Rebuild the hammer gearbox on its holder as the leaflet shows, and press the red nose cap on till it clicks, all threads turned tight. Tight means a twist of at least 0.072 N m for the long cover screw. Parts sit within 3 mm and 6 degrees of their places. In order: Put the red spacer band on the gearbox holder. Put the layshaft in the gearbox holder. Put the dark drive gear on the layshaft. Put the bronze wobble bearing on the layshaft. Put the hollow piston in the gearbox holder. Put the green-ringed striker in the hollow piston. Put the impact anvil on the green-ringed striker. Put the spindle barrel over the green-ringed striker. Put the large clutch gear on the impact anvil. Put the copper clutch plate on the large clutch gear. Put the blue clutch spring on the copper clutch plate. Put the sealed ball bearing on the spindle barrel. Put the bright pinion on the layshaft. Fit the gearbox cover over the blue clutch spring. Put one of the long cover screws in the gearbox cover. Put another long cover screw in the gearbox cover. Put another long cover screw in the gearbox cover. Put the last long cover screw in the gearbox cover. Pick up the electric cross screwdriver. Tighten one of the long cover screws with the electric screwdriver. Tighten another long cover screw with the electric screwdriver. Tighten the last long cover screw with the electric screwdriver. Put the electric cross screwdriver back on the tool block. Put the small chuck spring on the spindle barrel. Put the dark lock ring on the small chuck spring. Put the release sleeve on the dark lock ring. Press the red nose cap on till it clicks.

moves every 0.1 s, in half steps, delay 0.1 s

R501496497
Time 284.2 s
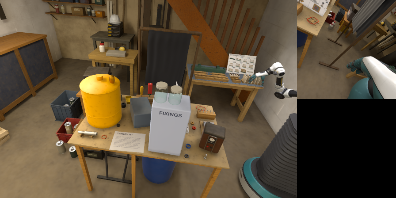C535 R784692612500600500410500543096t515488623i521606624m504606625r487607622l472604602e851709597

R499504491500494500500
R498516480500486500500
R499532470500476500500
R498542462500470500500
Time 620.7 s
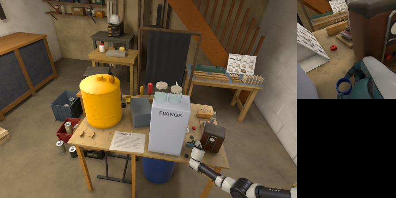C535 R591749459462571560585501553020t515523624i515572625m507545563r490542557l478541552e625703347

R505426469500468500500
R505420465502464499500
R504418463502462499500
R502416464500460500500
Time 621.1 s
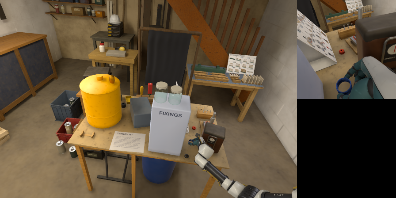C535 R592735453450571550571501570020t515523624i515572625m507545563r490542556l478541551e635709341

R503416466500462500500
R503416466500462500500
R502416464500460500500
R502416468500460500500
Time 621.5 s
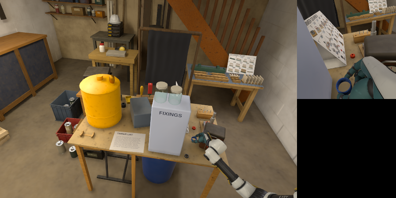C535 R592719446438571535550500587020t515523624i515572625m507545563r490542556l478541551e646710340

R501414478500462500500
R500412488500462500500
R501414497500462500500
R501442502500468500500
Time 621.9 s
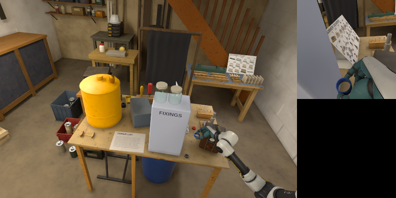C535 R592702440431571517524500597020t515523624i515572625m507545563r490542556l478541551e659706348

R501474502500476500500
R500494500498486501500
hold
hold
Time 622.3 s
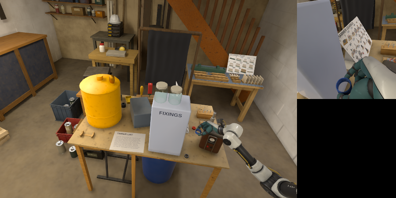C535 R592695440429571504506500600020t515523624i515572625m507545563r490542556l478541551e667699355

hold
hold
B499498501
B499496503
B498494505
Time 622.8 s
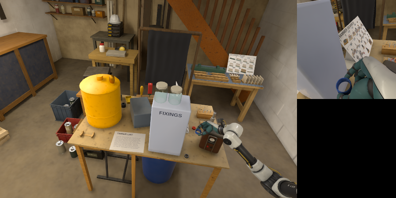C535 R592695440429571503505501600020t515523624i515572625m507545563r490542556l478541551e668699356

B497492506
R501496497 B496489508
B496487510
B495485511
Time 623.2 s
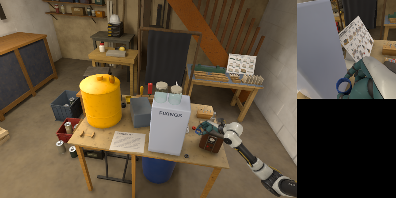C535 R592695441429570502503501600020t515523624i515572625m507545563r490542556l478541551e670699358

B495483513
B494481515
B493478516
B492476517
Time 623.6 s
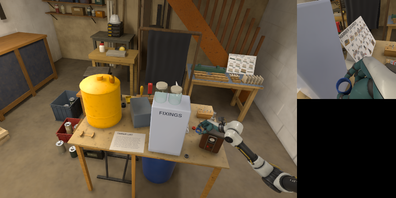C535 R593695443429570499499501600020t515523624i515572625m507545563r490542556l478541551e674699363

B492475519
B492473521
B491471522
B490469523
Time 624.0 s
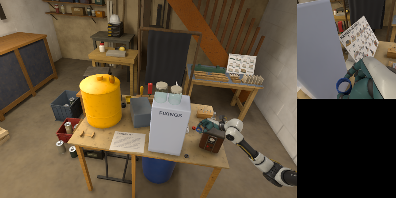C535 R594695446429570495494501600020t515523624i515572625m507545563r490542556l478541551e679699371

B490468524
B490466525
B489464526
B488462528
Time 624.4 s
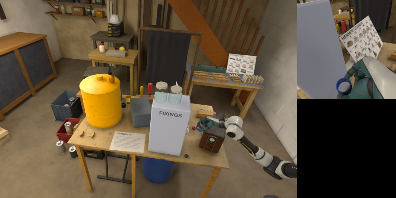C535 R596695450430570490487501599020t515523624i515572625m507545563r490542556l478541551e686699381

B488462529
B488460530
B488459530
B487458531
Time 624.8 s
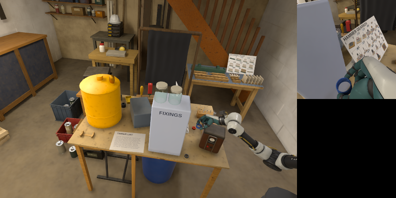C535 R597695454431570484478501598020t515523624i515572625m507545563r490542556l478541551e692699393

B487457533
B486456534
B486455534
B486454534
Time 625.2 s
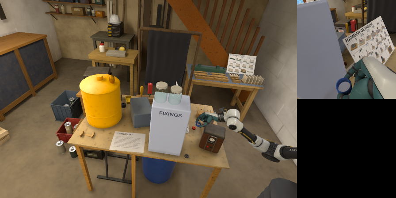C535 R597695459433570477469501595020t515523624i515572625m507545563r490542556l478541551e698699408

B486454534
B486453535
B486452536
B486453535
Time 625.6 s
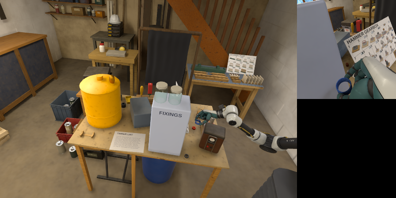C535 R597695465435570471459501591020t515523624i515572625m507545563r490542556l478541551e703699424

B486453535
B485451536
B485452535
B486453535
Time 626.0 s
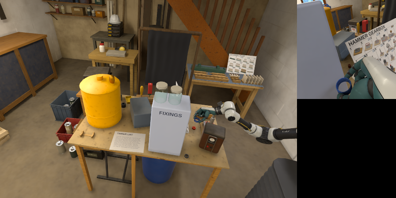C535 R597695470439571464450501586020t515523624i515572625m507545563r490542556l478541551e707699442

B486453536
B486453536
B486453535
B486453534
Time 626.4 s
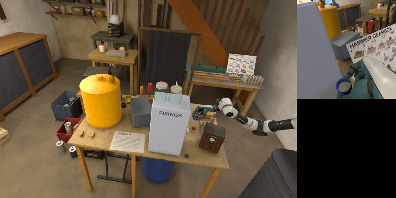C535 R596695476443570458441501581020t515523624i515572625m507545563r490542556l478541551e708699459

B486455533
B486455533
B487457533
B488458532
